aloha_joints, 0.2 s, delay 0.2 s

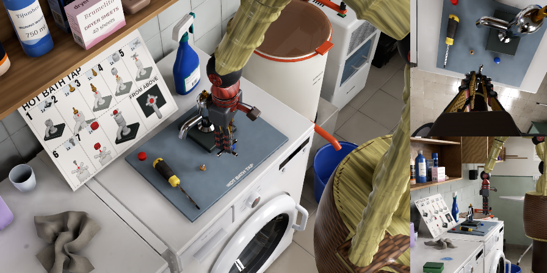R joints -25 16 39 102 0 22 -4, 453 200 155, 0 0 -100, 49 -87 0, 15. Torso joints 416. Camera -269 647 1296, 54 -28 -79, -52 -85 -5
[-0.441, 0.287, 0.688, 1.785, -0.003, 0.382, -0.068, 0.11, 0.416]

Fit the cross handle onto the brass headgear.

[-0.385, 0.253, 0.585, 1.729, -0.006, 0.586, -0.169, 0.00, 0.416]
